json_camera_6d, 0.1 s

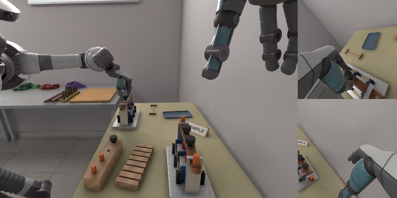R 153 -53 242, 2 95 32, 93 -14 35, 119, tips 21 -14 152, 30 130 154, 6 130 155. L -142 -23 945, 2 95 32, -58 27 -77, 15, tips 21 -32 153, 23 -81 155, 9 -54 84. Base. Camera 461, -2 -95 -32
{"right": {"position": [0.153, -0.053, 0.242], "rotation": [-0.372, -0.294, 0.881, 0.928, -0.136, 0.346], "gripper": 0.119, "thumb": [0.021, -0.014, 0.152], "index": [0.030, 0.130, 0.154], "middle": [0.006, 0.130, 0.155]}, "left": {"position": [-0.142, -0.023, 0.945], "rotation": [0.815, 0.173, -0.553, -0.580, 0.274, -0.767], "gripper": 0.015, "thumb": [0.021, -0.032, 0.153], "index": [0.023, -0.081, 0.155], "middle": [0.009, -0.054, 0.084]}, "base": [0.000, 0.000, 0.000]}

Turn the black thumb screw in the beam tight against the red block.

{"right": {"position": [0.153, -0.053, 0.242], "rotation": [-0.372, -0.294, 0.881, 0.928, -0.136, 0.346], "gripper": 0.119, "thumb": [0.021, -0.014, 0.152], "index": [0.030, 0.130, 0.154], "middle": [0.006, 0.130, 0.155]}, "left": {"position": [-0.141, -0.023, 0.946], "rotation": [0.546, 0.263, -0.795, -0.837, 0.191, -0.512], "gripper": 0.000, "thumb": [0.023, -0.046, 0.150], "index": [0.025, -0.067, 0.152], "middle": [0.009, -0.054, 0.081]}, "base": [0.000, 0.000, 0.000]}
